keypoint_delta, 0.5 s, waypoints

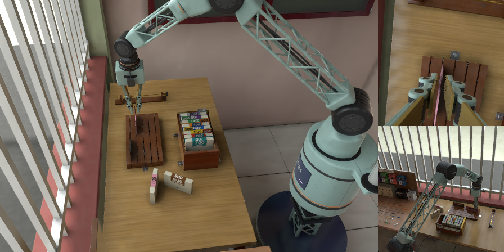R -234 1048 1219, 0 100 0, 99 0 14, 14. Base. Camera 1156, 2 69 72, 100 -2 0

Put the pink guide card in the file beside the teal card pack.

R500500500514500502486500498 B500500500
